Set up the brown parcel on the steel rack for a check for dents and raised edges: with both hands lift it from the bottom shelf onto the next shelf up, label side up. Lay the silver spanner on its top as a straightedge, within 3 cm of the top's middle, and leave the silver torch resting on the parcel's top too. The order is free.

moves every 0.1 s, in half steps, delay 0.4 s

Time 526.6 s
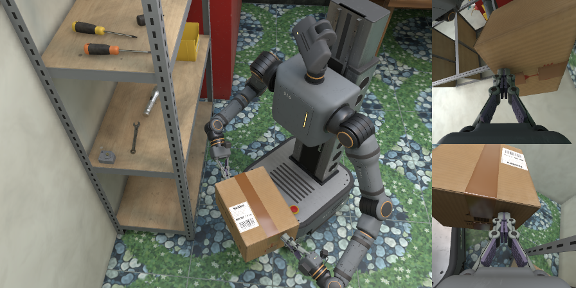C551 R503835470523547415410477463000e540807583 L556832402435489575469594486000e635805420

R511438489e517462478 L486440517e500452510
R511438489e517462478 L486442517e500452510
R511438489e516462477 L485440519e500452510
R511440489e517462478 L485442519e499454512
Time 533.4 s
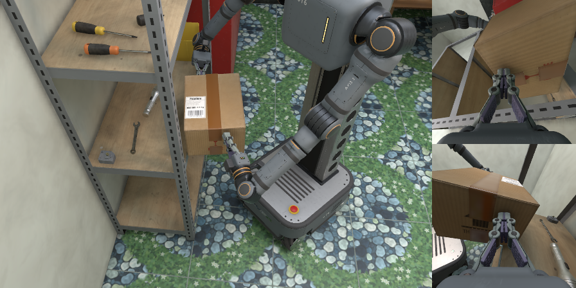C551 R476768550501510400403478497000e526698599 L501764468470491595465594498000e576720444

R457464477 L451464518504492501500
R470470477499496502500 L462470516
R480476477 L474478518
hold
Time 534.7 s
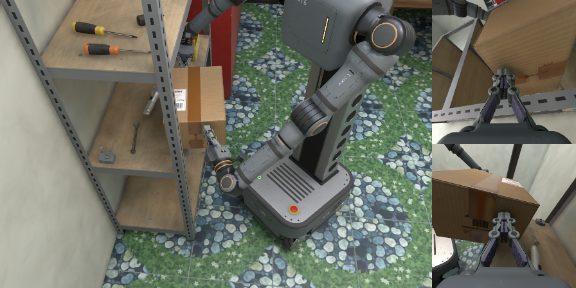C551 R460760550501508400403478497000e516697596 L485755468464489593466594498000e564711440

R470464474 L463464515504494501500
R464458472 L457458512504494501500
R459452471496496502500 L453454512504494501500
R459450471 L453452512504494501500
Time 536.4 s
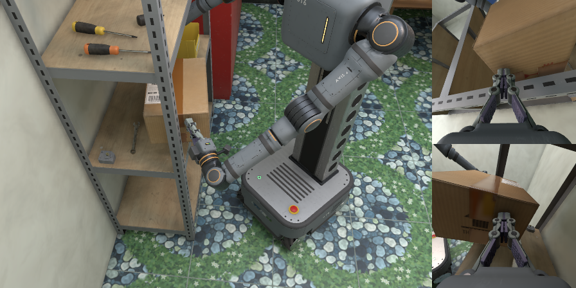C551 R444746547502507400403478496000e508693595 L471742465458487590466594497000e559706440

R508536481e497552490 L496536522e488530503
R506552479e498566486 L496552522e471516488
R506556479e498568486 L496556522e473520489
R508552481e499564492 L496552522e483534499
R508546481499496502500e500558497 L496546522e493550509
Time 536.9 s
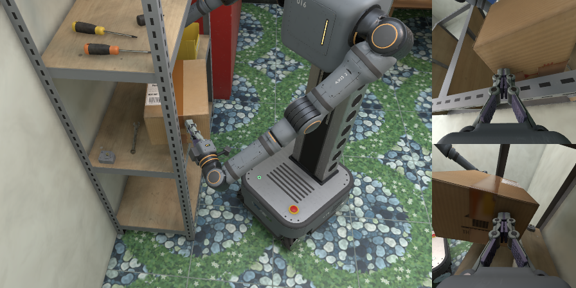C551 R444749547502506400403478496000e508696595 L471745465458487590466594497000e559708440

R509546482e500558497 L497546523e494552511
R506544482e500558497 L497546523e496554512
R506546482e500558497 L496546522e494554511
R505548481e500558497 L496548522e494552511
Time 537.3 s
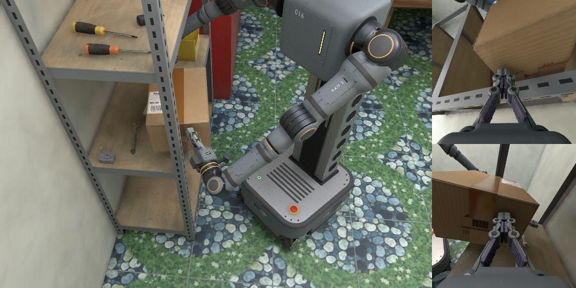C551 R444760547502506400402478496000e508706593 L471755465458487590466594497000e556712437

R506550482e500560497 L496548522e494552508
R508548481e501558498 L496548522e497558513
R508538481e502548507 L496538522e515582529
R508524481e503534510 L497524523e520576533
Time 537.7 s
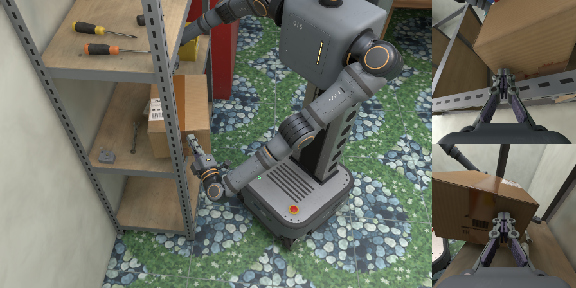C551 R444769547503506400402478496000e508715593 L471764465458487590466594497000e556722437

Le513550528
hold
hold
hold
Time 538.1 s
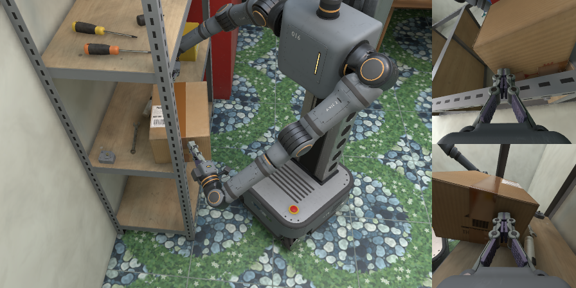C551 R444778547503506400402478496000e508724593 L471773465458488590466594497000e556732437

R505496484 L498494519
R503498490 L499494514
R500498500 L503494502
R494500511502498501500 L510494487
R484500523508500499500 L525496464503500502500
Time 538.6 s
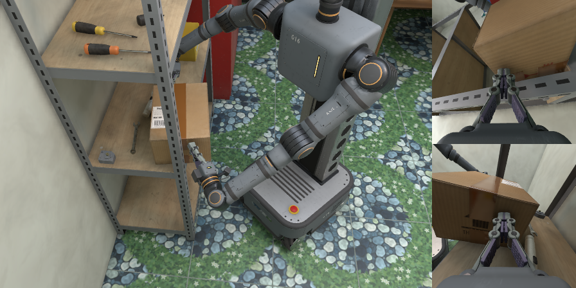C551 R444778547503506400403478496000e508726594 L471774465458487590466594497000e559739440

R474500530517502498500 L545502442503502502540
R465502529529502495500 L566506422505502504540
R458504521539502492500 L583506413505504504540
R458506515543502490500 L590506413505504504540
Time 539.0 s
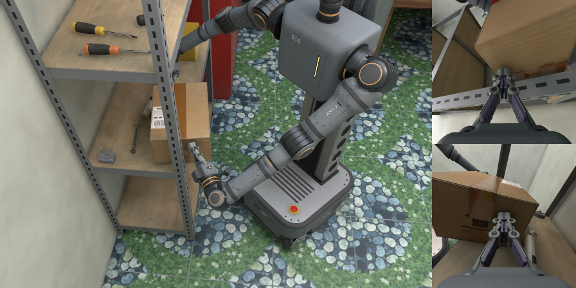C551 R443779548504506400403478495000e507727593 L471774464458487590465594498000e559739440

R459506511546500490500 L587504421505504504540
R461506508547500491500 L570502440503502502540
R464504505549500492500 L550500458502502504540
R465504503549500492500 L529500479500502503540
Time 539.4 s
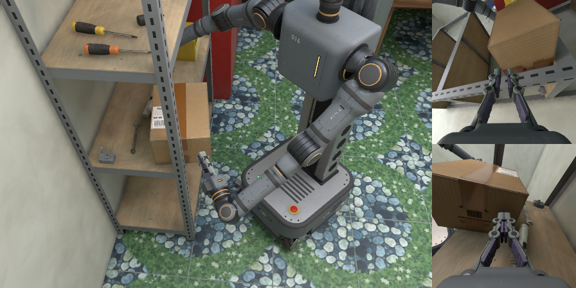C551 R437780552504523403402482492000e503724593 L482775451460484590464593500019e564742435

R466502501549500492540 L515498491502502501539
R464500497549498492500
R461498495548498494500
R458496492542498495500
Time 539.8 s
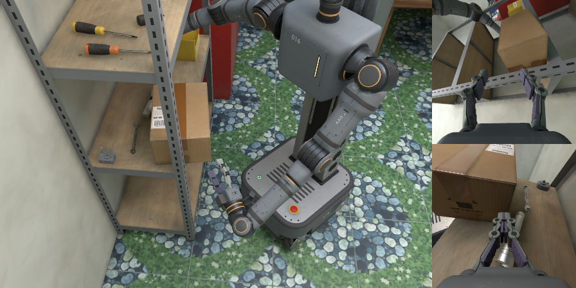C551 R430781553506548413401490488000e500718594 L493776441461482590462593502075e572746431

R454496487536498495500
R452498478529498495500
R451500465522496494500
R453504443516496492500
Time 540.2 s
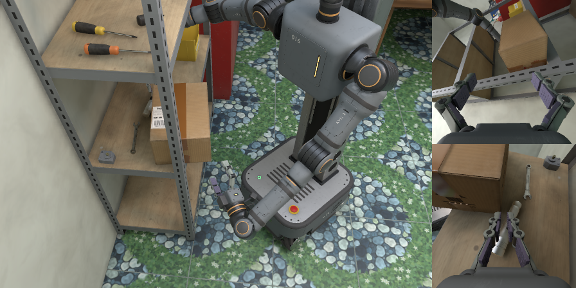C551 R424782553510570429401499485019e496715593 L494776440461482590462593503106e573746430

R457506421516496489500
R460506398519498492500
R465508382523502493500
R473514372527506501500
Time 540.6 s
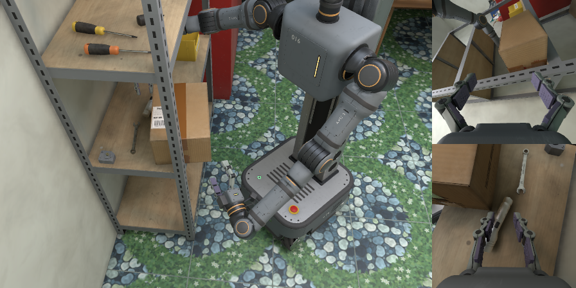C551 R415782549513580442401504484040e489720582 L494776440461482590462593503106e573746431

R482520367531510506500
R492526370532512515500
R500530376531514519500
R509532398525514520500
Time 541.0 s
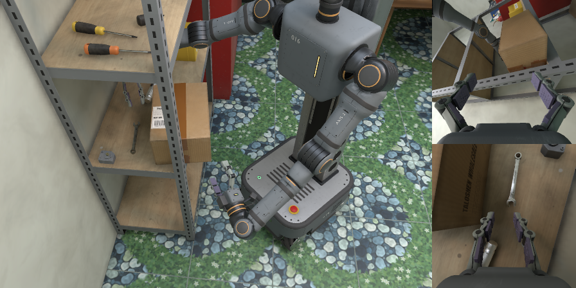C551 R408784532518585451402511485040e479722562 L494776440461482590462593503106e573746431

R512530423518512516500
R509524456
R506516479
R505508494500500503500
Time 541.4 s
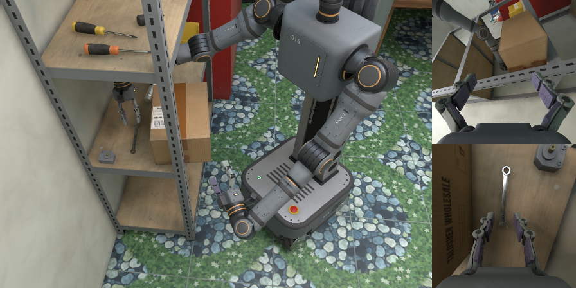C551 R406789511508594467400506493040e480728549 L494776440462482590462593503106e573746431

hold
R503498500
hold
hold
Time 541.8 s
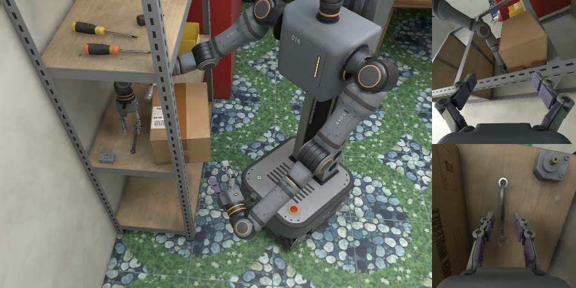C551 R407793503501596472400501498040e484734544 L494776440462482590462593503106e573746431

hold
hold
R504496501 L504496501
hold
hold
R503496500 L504498501
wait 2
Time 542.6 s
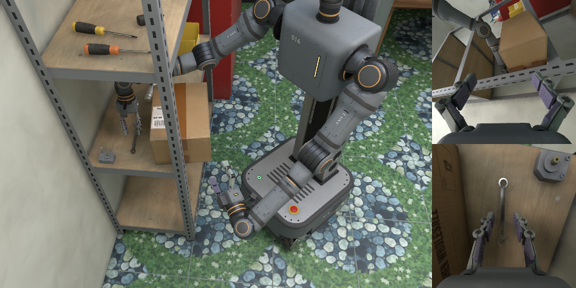C551 R407793503501596472400500497040e484734544 L494776440462482590462593503106e573746431

R503504500
R503512500
R504524501
R506530499
R506528499
R503518500
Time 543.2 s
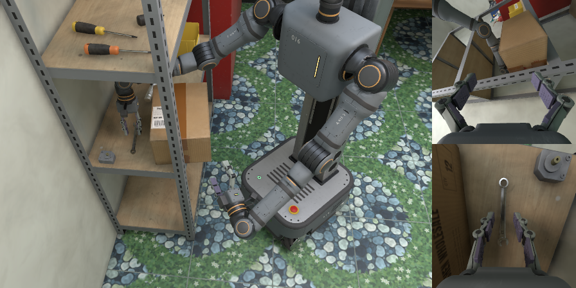C551 R407793503501596472400500497040e484734544 L494776440462482590462593503106e573746431

R503508500
hold
hold
hold
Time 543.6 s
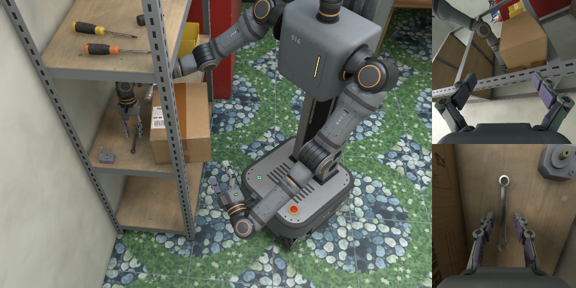C551 R408798503501596472400500497040e485734543 L494776440461482590462593503106e573746431

R502498501502502501460
hold
hold
R503498500500500500500
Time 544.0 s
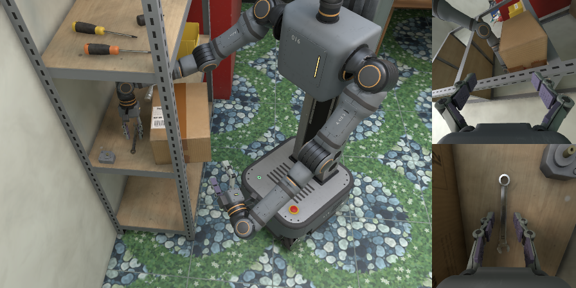C551 R408800503501596472400500497040e485734543 L494776440462482590462593503106e573746431

hold
hold
hold
hold
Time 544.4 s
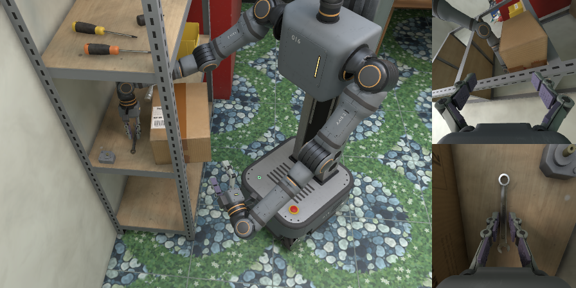C551 R408800503500596473400500498014e485735543 L494776440462482590462593503106e573746431

R503488500
R503478500
R505454504496500499500
R508430506491498498500
R517404511482498496500
R525388514475496493500
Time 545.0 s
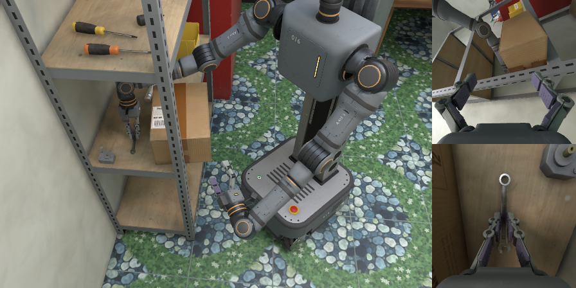C551 R408799503501596473400500498013e485735543 L494776440462482590462593503106e573746431

R533374516471496492500
R539368515469496488500
R547366511471494485500
R552370508473494479500
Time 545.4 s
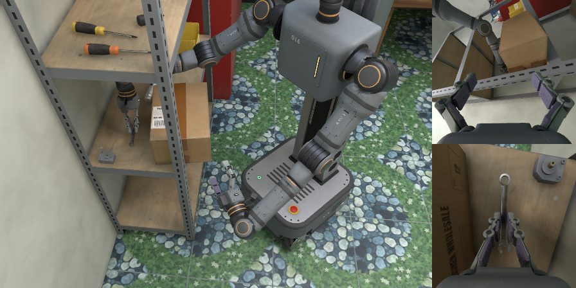C551 R409787504501594467400501497013e485735548 L494776440462482590462593503106e573746431

R563380504479490471500
R576394501483490466500
R594420497491486465500
R611448498500486467500
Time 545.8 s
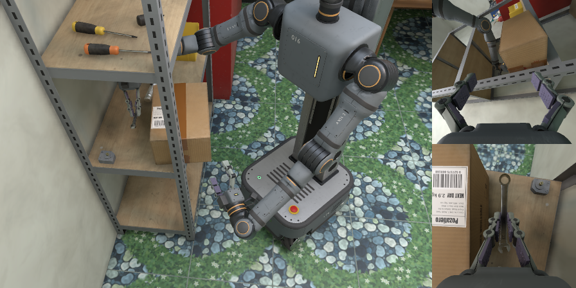C551 R415766506508587452400506495013e485730563 L494776440462482590462593503106e573746431

R625478499511484473500
R631498501519482479500
R623512502525478491500
R606520504526478502500
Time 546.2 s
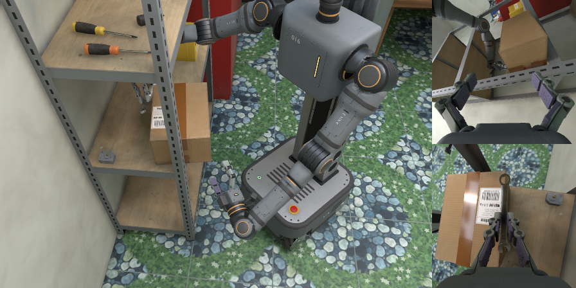C551 R428750506526580446403523488013e485725570 L494776440462482590462593503106e573746431

R579522503525478517500
R553524501522480527500
R530520498517482534500
R515518497513484533500
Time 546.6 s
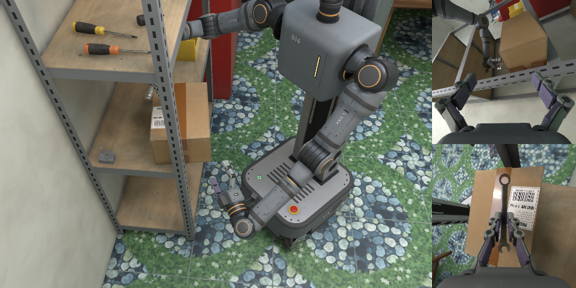C551 R448750506538583459408533481013e488724578 L494776440462482590462593503106e573746431

R508512496508488526500
R504506498505492519500
hold
hold
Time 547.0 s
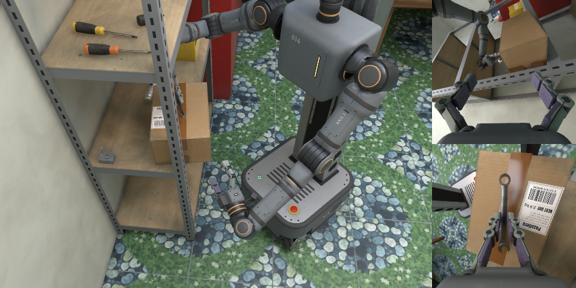C551 R457754506528592473406522474013e491725580 L494776440462482590462593503106e573746431

hold
hold
R503502500
R503508500
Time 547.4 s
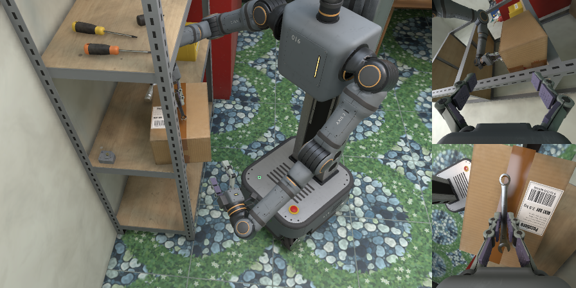C551 R457756506520595477405512470013e492726581 L494776440462482590462593503106e573746431

R503516500500498500500
R500522500
R500524500
R500522500500498500517
R501514498
hold
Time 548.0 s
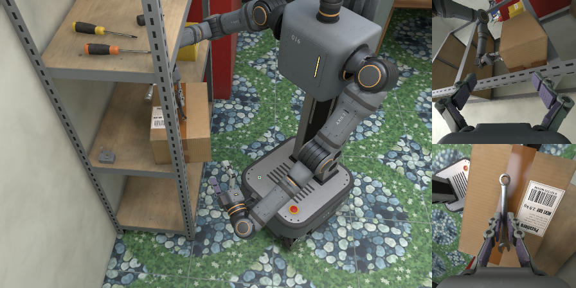C551 R457757506520595477405512470013e493727581 L494776440462482590462593503106e573746431

hold
R502500501
hold
hold
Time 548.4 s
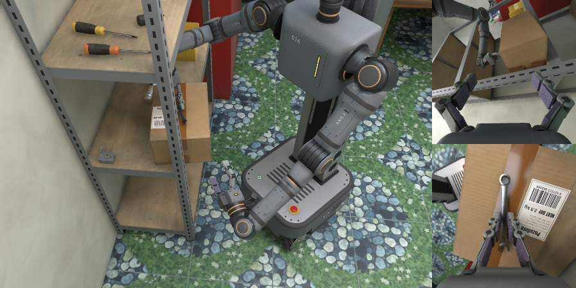C551 R457762506520595477406513469016e494730579 L494776440462482590462593503106e573746431

hold
R502494501
R503486500
R502474494496500499500
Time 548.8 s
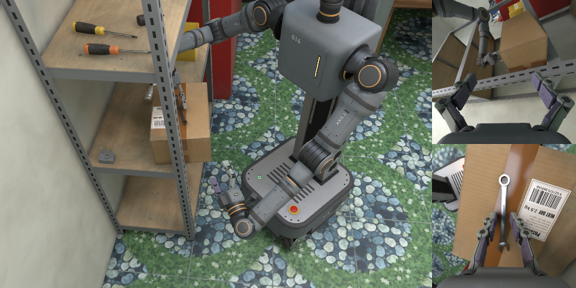C551 R457762505520595477406513468029e494730579 L494776440462482590462593503106e573746431

R504466488488498496500
R504464482481494492500
R502470481476490492520
R500478487472484496500
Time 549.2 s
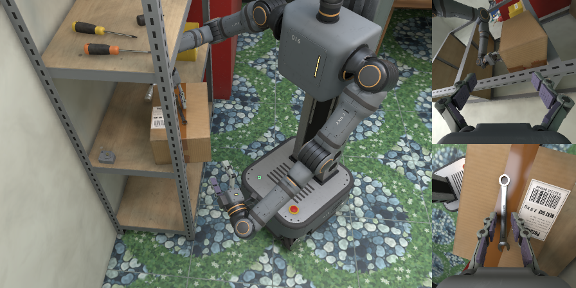C551 R457761505520595477406513469030e494730579 L494776440462482590462593503106e573746431

R500488500473478502500
R500500513481474508500
R501512521489474514500
R503524522496478515500
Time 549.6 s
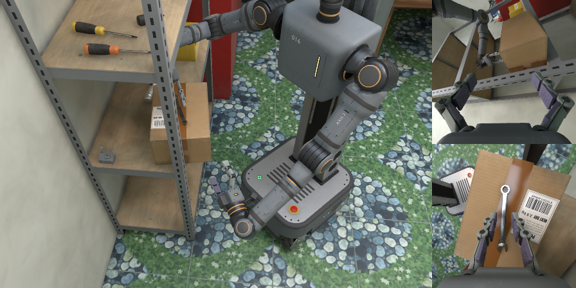C551 R457756503525591468408513463031e492726581 L494776440462482590462593503106e573746431

R502528520502484514500
R502526514
R502518507
hold
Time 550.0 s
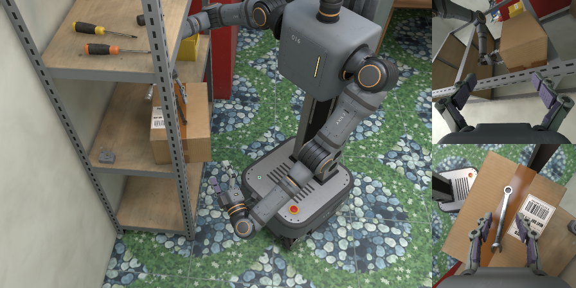C551 R456756504526589463414504450050e492718587 L494776440462482590462593503106e573746431

R503502502
hold
hold
hold
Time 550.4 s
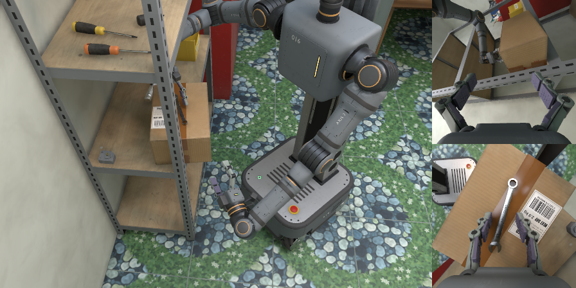C551 R456761506524591465416500445050e493716590 L494776440462482590462593503106e573746431

R505500504
R506504505
R507512508499502502500
R504518508
R491518508
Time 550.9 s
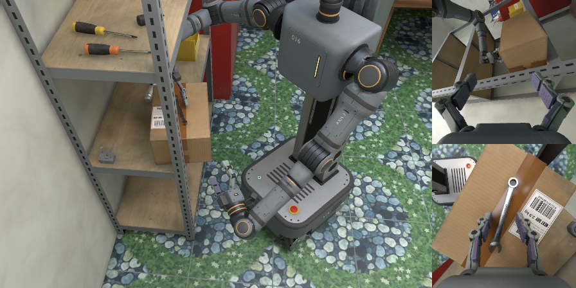C551 R456761507524591465416501445050e494716590 L494776440462482590462593503106e573746431

R473520512
R447520519
R424520522
R412520518
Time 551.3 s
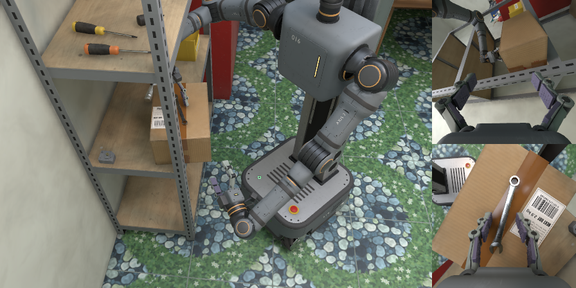C551 R457762507523590464416500446050e494713592 L494776440462482590462593503106e573746431

R407520509
R409520500
R415520492
R435520490
